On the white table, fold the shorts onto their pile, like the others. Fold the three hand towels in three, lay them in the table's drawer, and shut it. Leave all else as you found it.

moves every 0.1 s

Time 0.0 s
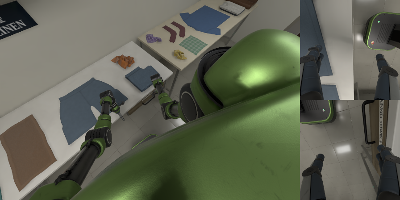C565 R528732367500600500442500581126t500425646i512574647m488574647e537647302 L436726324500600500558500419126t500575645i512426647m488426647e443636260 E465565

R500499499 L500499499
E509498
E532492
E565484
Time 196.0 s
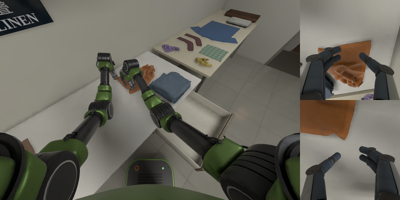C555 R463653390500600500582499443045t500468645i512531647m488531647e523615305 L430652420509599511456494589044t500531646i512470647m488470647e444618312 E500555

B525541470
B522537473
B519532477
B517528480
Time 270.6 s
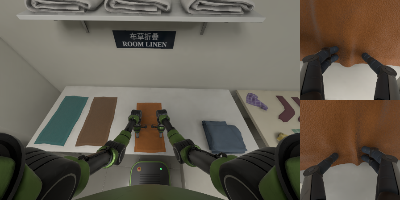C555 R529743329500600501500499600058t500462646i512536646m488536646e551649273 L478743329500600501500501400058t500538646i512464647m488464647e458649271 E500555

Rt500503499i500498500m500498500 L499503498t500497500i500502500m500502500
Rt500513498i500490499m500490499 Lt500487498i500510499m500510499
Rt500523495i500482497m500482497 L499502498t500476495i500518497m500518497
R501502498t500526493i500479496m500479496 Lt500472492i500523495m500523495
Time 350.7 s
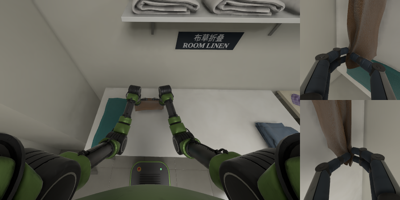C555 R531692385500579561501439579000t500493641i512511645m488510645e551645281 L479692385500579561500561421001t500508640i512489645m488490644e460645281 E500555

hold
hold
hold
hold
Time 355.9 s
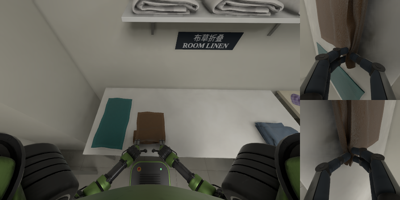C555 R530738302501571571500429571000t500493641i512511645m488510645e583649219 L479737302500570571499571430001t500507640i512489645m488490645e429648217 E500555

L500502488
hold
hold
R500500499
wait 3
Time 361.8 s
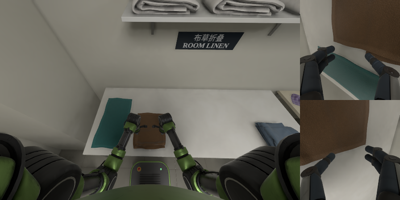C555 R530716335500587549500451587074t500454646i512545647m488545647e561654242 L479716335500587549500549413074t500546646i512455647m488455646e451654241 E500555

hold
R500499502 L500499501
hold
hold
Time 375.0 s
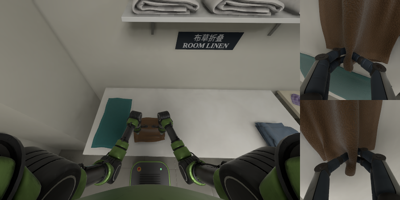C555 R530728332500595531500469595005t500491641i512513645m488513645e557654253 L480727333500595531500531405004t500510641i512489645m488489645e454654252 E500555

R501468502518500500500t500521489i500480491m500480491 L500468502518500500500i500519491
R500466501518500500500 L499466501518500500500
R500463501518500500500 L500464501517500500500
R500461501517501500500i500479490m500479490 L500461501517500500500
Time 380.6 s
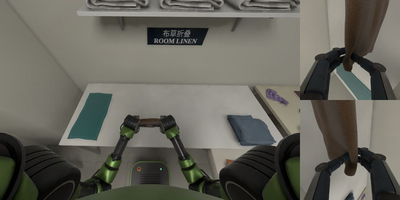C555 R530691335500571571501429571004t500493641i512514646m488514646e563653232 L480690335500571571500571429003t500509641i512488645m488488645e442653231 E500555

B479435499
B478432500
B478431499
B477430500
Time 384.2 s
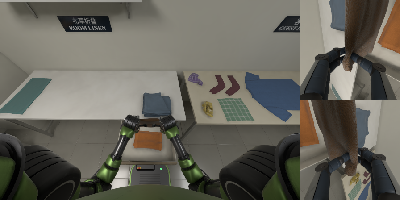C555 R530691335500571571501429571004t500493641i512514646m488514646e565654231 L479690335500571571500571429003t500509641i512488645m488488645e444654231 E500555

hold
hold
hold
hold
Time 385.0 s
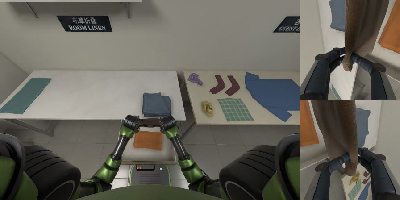C555 R530691335500571571501429571004t500493641i512514646m488514646e566653231 L480690335500571571500571429003t500509641i512488645m488488645e445653230 E500555

hold
R499503501 L499503501
R498508502500500500500 L498508503
R497515505499500500500 L497515506499500500500
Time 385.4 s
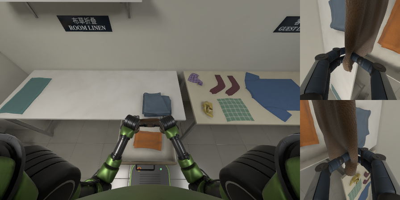C555 R530692335500571570501430571004t500493641i512514646m488514646e566654231 L480692335500571570500570429003t500509641i512488645m488488645e445654230 E500555

R496521508 L496521508
R495528510498500500500 L495528511498500500500
R495533512 L495533512498501500500
R496535513498501500500 L496536514498501500500
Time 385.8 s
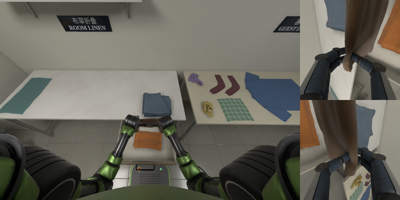C555 R528701339500572569500431572004t500493641i512514646m488514646e565654234 L478701339500572569499569428003t500509641i512488645m488488645e447654232 E500555

R498537514498501500500 L498537514498501500500
R500537515 L499537515498500500500
R500537516498500500500 L500537515
R501537515 L500536516499500500500
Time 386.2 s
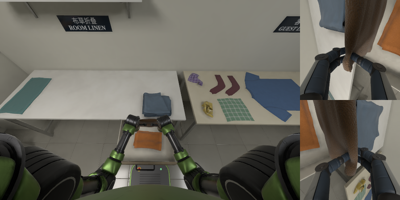C555 R528713344501574567501433574004t500493641i512514646m488514646e562654239 L478713344500574568499568426003t500509641i512488645m488488645e449654237 E500555

R500537515 L500537515498500500500
R500537513499500500500 L500537513
R500538510498500500500 L500538509498500500500
R500537501 L500537501
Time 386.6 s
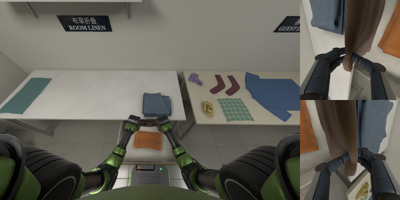C555 R528725348501575566501434575004t500493641i512514646m488514646e560654245 L478725348500575566499566425003t500509641i512488645m488488645e451654243 E500555

R500536491498500500500 L500536492498500500500
R500534482 L500534482
R500532476498500500500 L500532476498500500500
R500531473 L499531472498500500500
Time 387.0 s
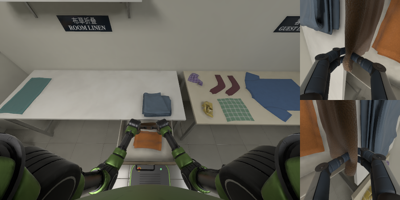C555 R528735343501576565501435576004t500493641i512514646m488514646e560654245 L478735343500576565499565424003t500509641i512488645m488488645e451654243 E500555

R500531472498500501500 L499531472
R500531472498500501500 L499531472498500500500
R500531472 L500531472498500500500
R500530472498500500500 L500530472
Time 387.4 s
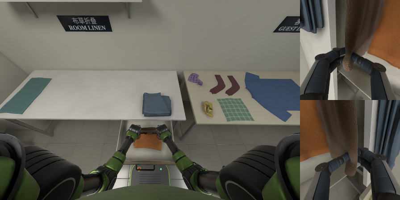C555 R528745335500578563501437578004t500493641i512514646m488514646e561654243 L478745335500577563499563423003t500509641i512488645m488488645e450654241 E500555

R500530471 L500530471498501500500
R500529470498500500500 L499530471498501500500
R500529470 L499530471
R500529470 L499529471498500500500
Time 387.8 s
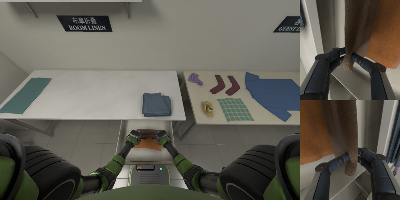C555 R528755326501579562501438579005t500493641i512514646m488514646e562654241 L477755326500579562499562421003t500509641i512488645m488488645e449654239 E500555

R500529470499500500500 L500529470
R500528470 L500528469
R500527469498500500500 L499527469499500500500
R500524469 L499523469
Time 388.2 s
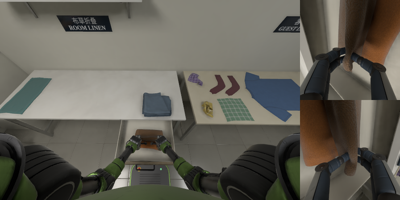C555 R528764317501579561501439579005t500493641i512514646m488514646e562654240 L477764317500579561499561421003t500509641i512488645m488488645e448654237 E500555

R500520471 L499519471
R500515476 L500515475
R500510481 L500510481
L500506488
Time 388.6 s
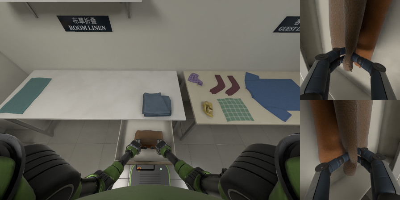C555 R528769310501580560501440580005t500493641i512514646m488514646e563654239 L477769310500579561499561421003t500509641i512488645m488488645e447654236 E500555

hold
hold
hold
R500500499
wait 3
R500500498 L500500499
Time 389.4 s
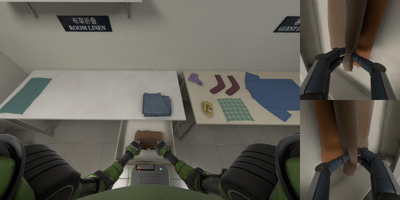C555 R528769309501580560501440580005t500493641i512514646m488514646e564654239 L477769309500580561499561420003t500509641i512488645m488488645e447654235 E500555

R499500498501500500500 L500500498
R499501497502500500500t500518491i500480491m500480491 L500501497501500500500t500481491i500519491m500519491
R499501497t500514493i500483492m500483492 L499501497t500484493i500516493m500516493
R500501496502499500500t500513494i500484493m500484493 L499501496502500499500t500486493i500515493m500515493
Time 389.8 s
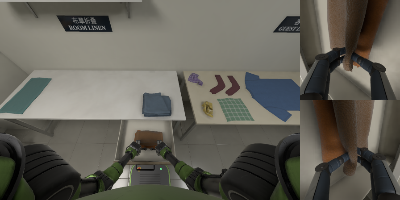C555 R527769308501579561501439579005t500493641i512514646m488514646e564654238 L477769309500579561499561421004t500509641i512488646m488488646e447654235 E500555

R500501496502499500500t500508497i500488495m500488495 Lt500491496i500511495m500511495
Rt500496502i500498499m500498499 L500500497502500499500t500503502i500500499m500500499
R500500497502500500500t500488504i500504500m500504500 L500500497t500510504i500494501m500493501
Rt500488504i500505500m500505500 Lt500512504i500493501m500493501
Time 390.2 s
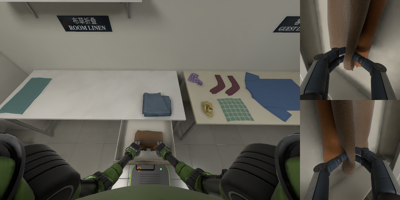C555 R527770307500578563500437578015t500484644i512516646m488517646e564654238 L477770308501578562500562422014t500515644i512484646m488484646e446654234 E500555

Rt500490503i500505501 Lt500511503i500493501m500493501
Rt500495501 Lt500504501i500497500m500497500
Rt500499500i500501500
Rt500498499i500503499m500503500 Lt500501500i500498500m500498500
R500499499i500502500
R500499498i500502500 L500499499m500498500
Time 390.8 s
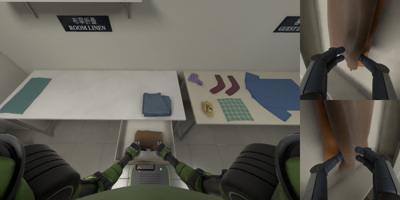C555 R527770307500578563500437578028t500477645i512521646m488522646e565654238 L477770308501578563500563422027t500523646i512479647m488479647e446654234 E500555

hold
Rt500497500i500503500m500503500 Lt500503500i500496500m500496500
Ri500503500 Lm500497500
L500500499
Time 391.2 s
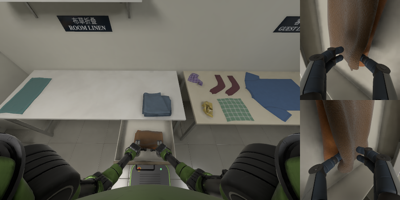C555 R527770307500578563500437578033t500474645i512524647m488524646e565654237 L477769308501578563500563422032t500525646i512476647m488476647e446654234 E500555

Li500499500
Rt500497500i500504500m500503500 Lt500504500i500497500m500497500
R500499499m500503500 L500499498
R500499498
Ri500501500
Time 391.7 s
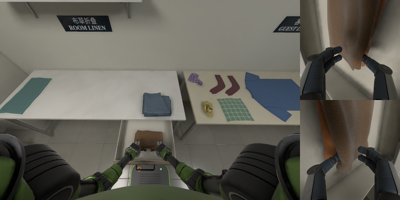C555 R527769307500578563500437578040t500471645i512528647m488527647e565654237 L477769307501578563500563422039t500529646i512472647m488473647e445654233 E500555

R500498498t500499500i500501500m500502500 L500498498i500499500m500498500
R500492493499500501500m500501500 L500492493499500500500i500499500
R500484488498500501500t500499500i500501500m500502500 L500483487498500500500t500501500i500498500m500498500
R500473484497500500500i500501500m500501500 L500473484497500500500
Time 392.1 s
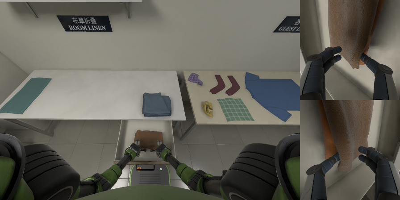C555 R527768305500578562501438578042t500470645i512529647m488529647e567654235 L477768306501579562500562421041t500530646i512471647m488471647e444654231 E500555

R500465485496500500500t500496500i500504500m500504500 L500464485496500501500t500504500i500497500m500497500
R500459490496500500500m500503500 L500459491496500500500i500497500m500497500
R500457497495500500500t500496500i500504500m500504500 L500457498496500500500i500497500m500497500
R500457504495500500500t500496500i500504500m500504500 L500457504496500500500t500504500i500496500m500496500
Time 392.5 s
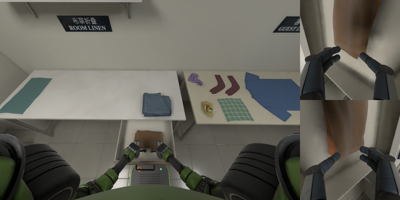C555 R527756302500581559501441581049t500466645i512532647m488532647e573653228 L477756303501581558500558419048t500533646i512468647m488468647e439652224 E500555

R500457508495500500500t500496500i500504500m500504500 L500457508495500500500
R501458510495500500500t500495500i500505500m500505500 L500458510495500500500t500505500i500495500m500495500
R501459512496500500500 L500459512495500500500
R501459516497500500500t500496500i500504500m500504500 L500459516t500504500i500495500m500495500
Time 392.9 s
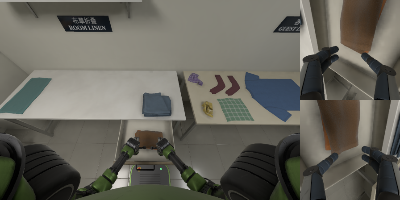C555 R527743304500584554501446584059t500461645i512537647m488537647e574652225 L477743305501584554500554416057t500538646i512464647m488464647e439651221 E500555

R500459520498500500500t500496500i500504500m500504500 L500459520497500501500t500503500i500496500
R500459524 L500459525t500504500i500496500m500496500
R500461529499500500500t500497500i500504500m500504500 L500461529t500504500i500496500m500496500
R500464532499500499500 L500464532499500500500
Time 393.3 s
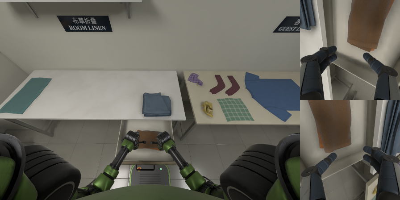C555 R527731311499585552501448585067t500458645i512541647m488541647e571652226 L477731312501586552499552414066t500542646i512459647m488459647e441652223 E500555

R501467535498500499500t500497500i500503500m500503500 L500467535t500503500i500497500m500497500
R500469538 L500470538499500500500
R501472539t500498500i500502500m500502500 L500472539t500502500i500497500m500497500
R501476538i500502500 L500476538499499500500i500498500m500498500
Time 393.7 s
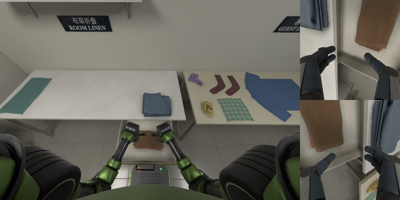C555 R528721323500586551500449586072t500455645i512544647m488544647e566654233 L477721323501586551499551414071t500545646i512456647m488456647e446654230 E500555

R501480535499500500500t500499500m500502500 L500480535t500502500
R500484528t500499500 L500485528i500499500m500499500
R500488521 L500489521
R500493512 L500493512
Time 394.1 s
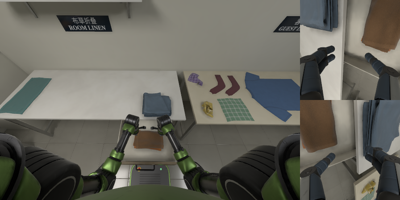C555 R528715332500587550500450587074t500454645i512545647m488545647e562654240 L477716333501587550500550413074t500547646i512455647m488455647e449654238 E500555

R500496506
hold
hold
hold
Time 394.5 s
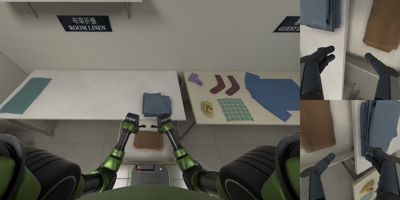C555 R528714334500587550500450587074t500454645i512545647m488545647e561654242 L477715335501587550500550413074t500547646i512455647m488455647e450654240 E500555

hold
B500502500
B501505500
L500499499 B502508500
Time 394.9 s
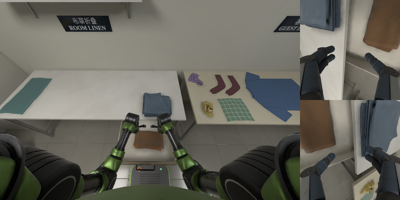C555 R527715334500587550500450587074t500454645i512545647m488545647e561654242 L477715335501586550500550414074t500547646i512455647m488455647e449654240 E500555

L499499499499500500500 B503511500
L499500500 B503515500
B504519500
B505522500
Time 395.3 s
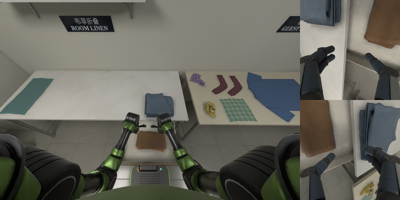C555 R527715334500587550500450587074t500454645i512545647m488545647e562654242 L477715335500587549500549413074t500547646i512455647m488455647e451654240 E500555

B506525499
B506529499
B506532500
B507535500
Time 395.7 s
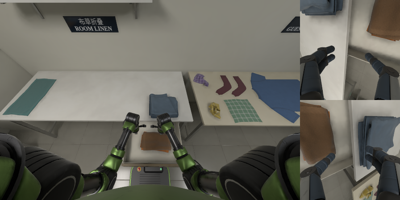C555 R527715334500587550500450587074t500454645i512545647m488545647e562654241 L477715335500587549500549413074t500547646i512455647m488455647e451654240 E500555

B508537499
B509541499
B509544500
B510546500
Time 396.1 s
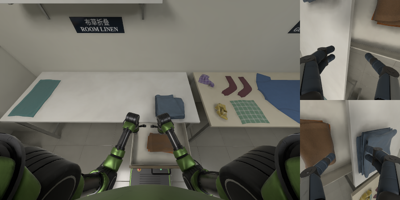C555 R527715334500587550500450587074t500454645i512545647m488545647e563654241 L477715335500587549500549413074t500547646i512455647m488455647e452654240 E500555

B511549499
B511552499
B512554499
B512556500
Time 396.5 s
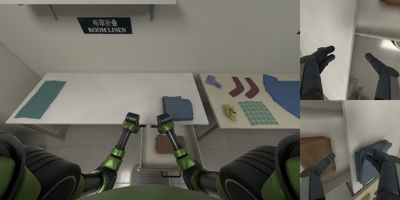C555 R528715334500587550500450587074t500454645i512545647m488545647e564654241 L477715335500587549500549413074t500547646i512455647m488455647e453654240 E500555

B513559500
B513561499
B514563499
B514565499
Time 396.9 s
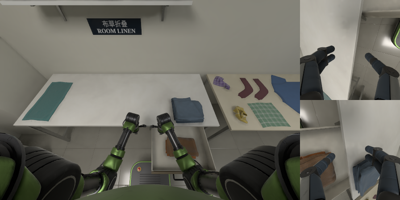C555 R527715334500587550500450587074t500454645i512545647m488545647e564654241 L477715335500587549500549413074t500547646i512455647m488455647e453654240 E500555

B514567499
B514568499
B515570499
B515571499
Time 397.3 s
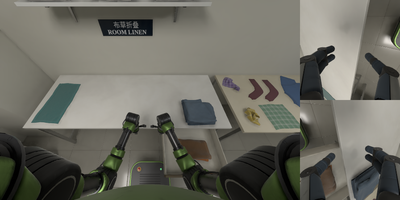C555 R527715334500587550500450587074t500454645i512545647m488545647e565654241 L477715335500587549500549413074t500547646i512455647m488455647e454654240 E500555

B516572499
B516573499
B516575499
B516575499
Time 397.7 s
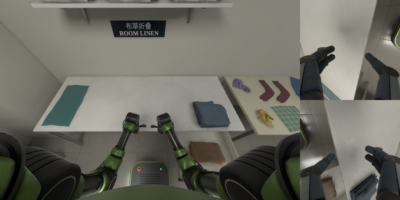C555 R527715334500587550500450587074t500454645i512545647m488545647e565654241 L477715335500587549500549413074t500547646i512455647m488455647e454654240 E500555

B516576500
B516576499
B516576499
B516576499
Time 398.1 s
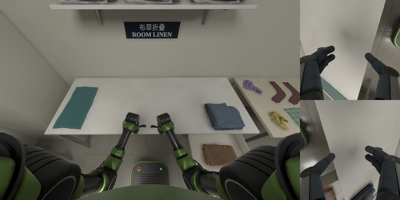C555 R528715334500587550500450587074t500454645i512545647m488545647e565654241 L477715335501587549500549413074t500547646i512455647m488455647e454654240 E500555

B516576499
B517576499
B517575499
B516575499
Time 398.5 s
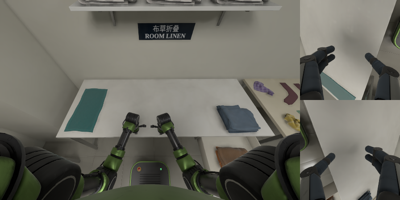C555 R528715334500587550500450587074t500454645i512545647m488545647e565654241 L477715335501587549500549413074t500547646i512455647m488455647e454654240 E500555

B516575499
B516574499
B515572499
L500499499 B515571499
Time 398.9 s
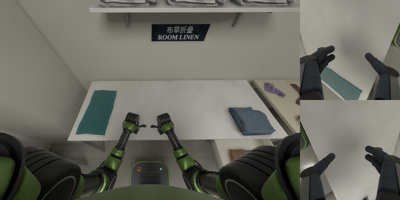C555 R528715334500587550500450587074t500454645i512545647m488545647e565654241 L477715335501587549500549413074t500547646i512455647m488455647e454654240 E500555

B515570500
B515569500
B514567499
B514565499
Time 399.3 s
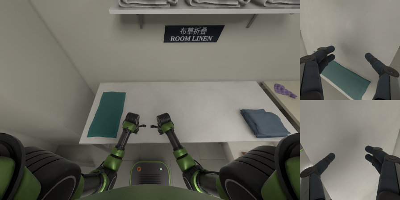C555 R528715334500587550500450587074t500454645i512545647m488545647e565654241 L477715335501587549500549413074t500547646i512455647m488455647e454654240 E500555

B514563499
B513562499
B513560499
B512557499
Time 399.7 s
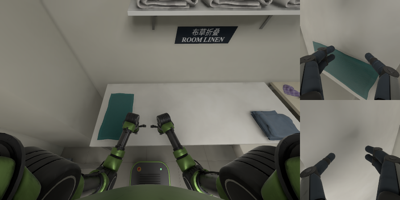C555 R528715334500587550500450587074t500454645i512545647m488545647e564654241 L477715335501587549500549413074t500547646i512455647m488455647e453654240 E500555

B512554500
B511552500
B511550499
B510547499
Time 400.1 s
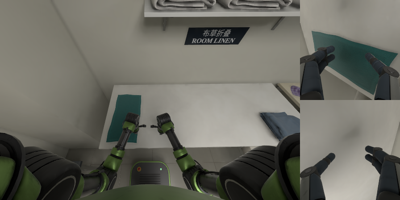C555 R528715334500587550500450587074t500454645i512545647m488545647e564654241 L477715335501587549500549413074t500547646i512455647m488455647e453654240 E500555

B509544499
B509541500
B508539500
B508535500
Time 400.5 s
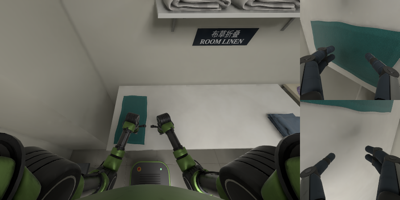C555 R528715334500587550500450587074t500454645i512545647m488545647e563654241 L477715335501587549500549413074t500547646i512455647m488455647e452654240 E500555

B507532499
B506529499
B505526500
B505522500
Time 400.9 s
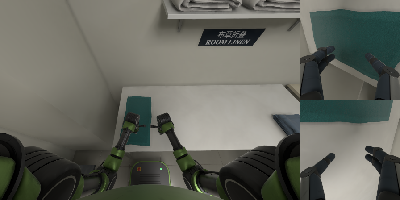C555 R528715334500587550500450587074t500454645i512545647m488545647e563654241 L477715335501587549500549413074t500547646i512455647m488455647e452654240 E500555

B504519500
B503516500
B503513500
B502509500
